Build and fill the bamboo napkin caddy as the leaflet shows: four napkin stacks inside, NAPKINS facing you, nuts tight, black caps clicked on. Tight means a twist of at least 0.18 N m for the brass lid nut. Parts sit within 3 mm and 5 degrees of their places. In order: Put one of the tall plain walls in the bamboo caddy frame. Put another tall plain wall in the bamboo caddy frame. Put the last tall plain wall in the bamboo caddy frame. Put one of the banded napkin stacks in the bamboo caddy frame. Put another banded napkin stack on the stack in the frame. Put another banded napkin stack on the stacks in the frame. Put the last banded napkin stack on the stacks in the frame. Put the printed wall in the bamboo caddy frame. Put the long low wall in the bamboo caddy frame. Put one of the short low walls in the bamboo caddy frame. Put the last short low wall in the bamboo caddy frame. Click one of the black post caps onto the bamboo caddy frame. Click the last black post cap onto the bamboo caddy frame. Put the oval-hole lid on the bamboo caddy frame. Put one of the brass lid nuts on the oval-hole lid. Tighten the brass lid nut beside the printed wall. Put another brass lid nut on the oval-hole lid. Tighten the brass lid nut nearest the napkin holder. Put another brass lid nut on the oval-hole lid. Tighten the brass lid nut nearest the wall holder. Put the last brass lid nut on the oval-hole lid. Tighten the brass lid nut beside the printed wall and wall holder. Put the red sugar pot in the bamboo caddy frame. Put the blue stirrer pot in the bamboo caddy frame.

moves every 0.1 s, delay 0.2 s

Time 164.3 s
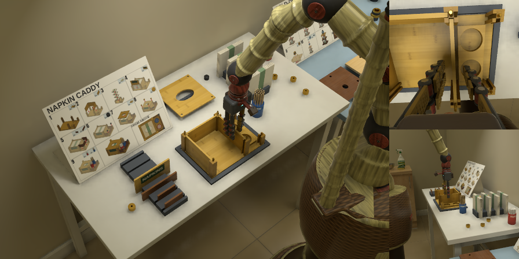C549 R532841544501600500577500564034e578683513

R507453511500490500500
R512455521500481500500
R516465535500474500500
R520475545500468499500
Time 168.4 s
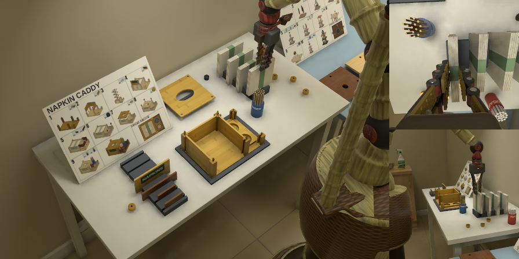C549 R560818612500600500436500577016e598683541

R493453480507498499500
R488466467512498498500
R484481457515497498500
R482493452517497498500
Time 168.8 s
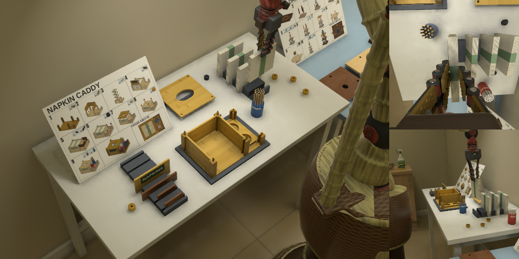C549 R558798606501600509435493576016e603672527

R482499451517497499500
R482503451517497502500
R482505450516497504500
R482507450516497506500
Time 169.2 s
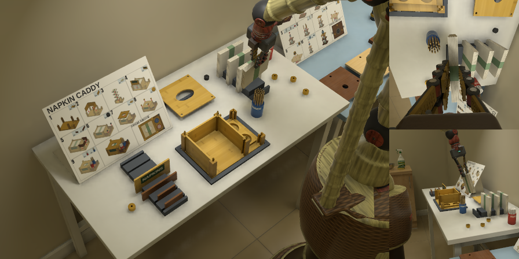C549 R550795585502594535431476568016e606665506

R482509451515497508500
R482510453514497511500
R484512456513497513500
R485513460511496514500
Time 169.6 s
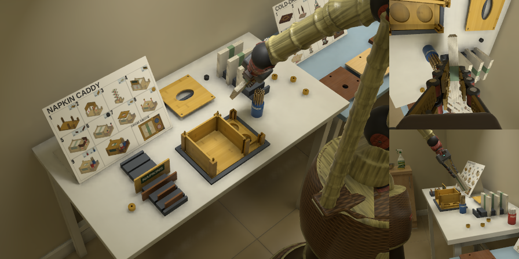C549 R542799564492582557432454557016e612668491

R486514463510496515500
R488515466508496516500
R489515469507496517500
R490515472507496517500e499524496
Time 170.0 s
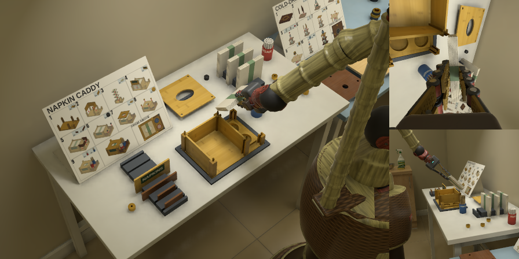C549 R535806547473567570441432543016e619679482

R490515473507496517500
R489515473506496517500e480521497
R491514473506496518500e468518496
R492517476506496516500
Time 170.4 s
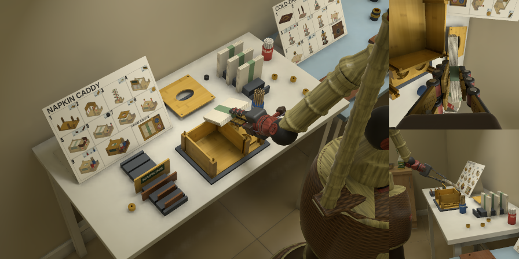C549 R530813535454550574458415532016e621691480

R493519479505497514500
R495521484504498511500e448525490
R497529489503498507500e442527490
R498535493502498505500e446532491
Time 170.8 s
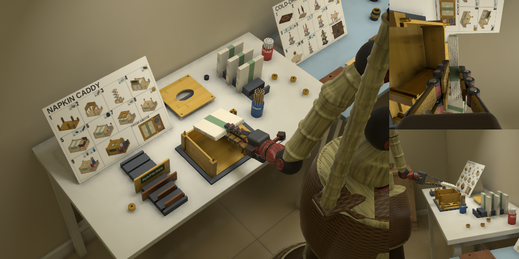C549 R526821525441532574477405523016e608701477

R501540497
R503539500e460537495
R504534501
R502527500e471526497
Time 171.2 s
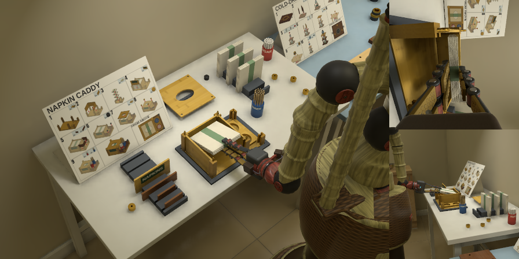C549 R524837522438526574483404520016e586714473

R502514500
hold
hold
hold
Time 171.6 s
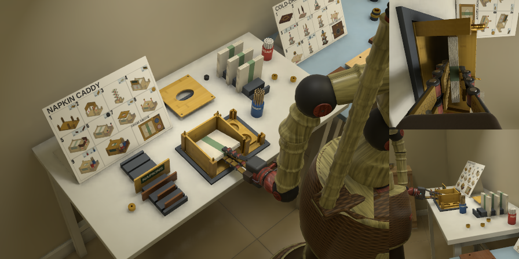C549 R525847522438527574482404520016e574724472

hold
R500498500501501500500
R499500501
R498503503e491506502
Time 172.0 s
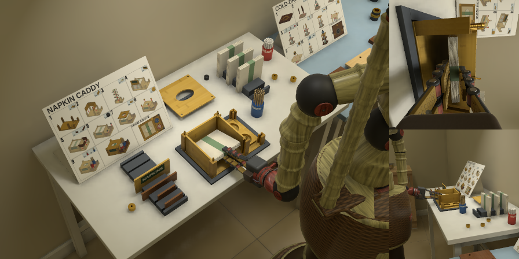C549 R525847522438527574482404520016e574724472

R499503504e490507503
R500501502
hold
hold
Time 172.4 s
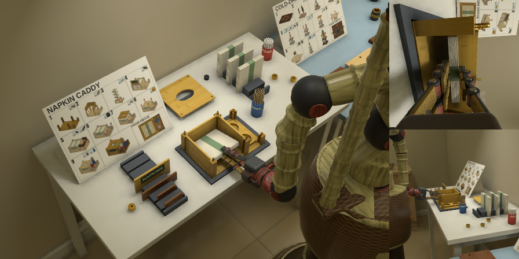C549 R524848524438526574483403520016e572726472

R502499500500500500518
hold
hold
hold
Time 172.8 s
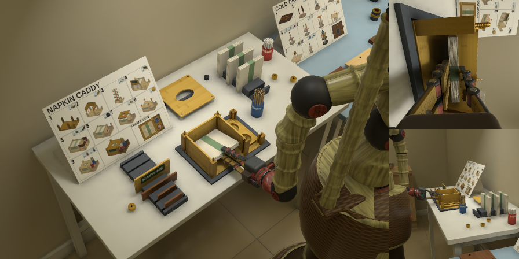C549 R524848524438526574483403520016e572726472

hold
hold
R501498499500500499500
R500498499496500496500
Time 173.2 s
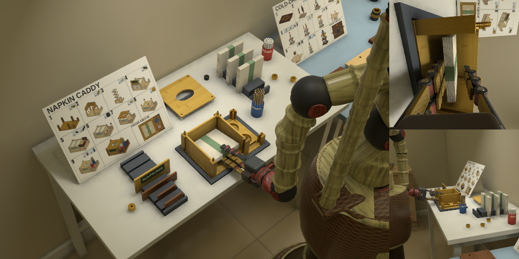C549 R524848524438526574483403520034e572726472

R500499500491501493500
R501498501488501490500
R502499500486500489500
R503499497485500488500
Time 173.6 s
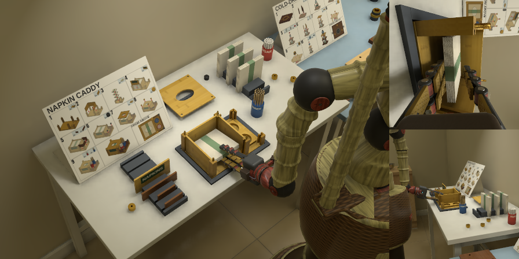C549 R524849524441537572476407528034e573721474

R504499495486500488500
R505499494486500488500
R506499493486500489500
R505498495491500493500
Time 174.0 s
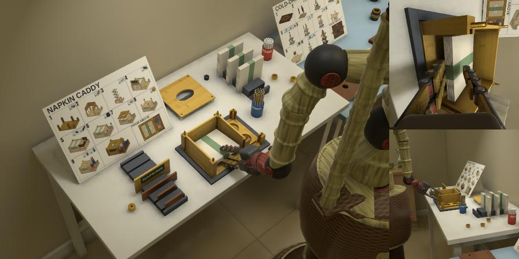C549 R525849523450561562460420546034e578706479

hold
R501499499
hold
hold
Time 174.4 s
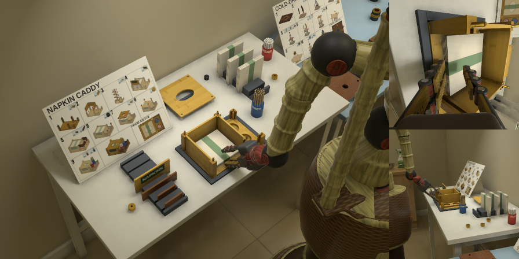C549 R526849521455571555454429554034e581698482

hold
R501499500
R501501500
R499500502
R498499503
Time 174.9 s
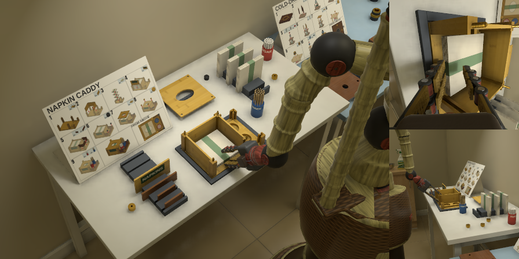C549 R526849521456571555454429554034e581699482

R498498504
R499498503
hold
R501496499
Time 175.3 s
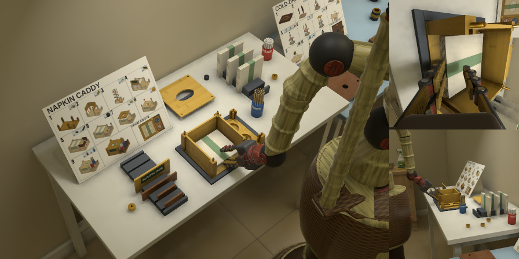C549 R525850523456571555454429554034e580699482

R505483495500501500500
R508466491500501499500
R507452495501501497500
R505446504501501494500
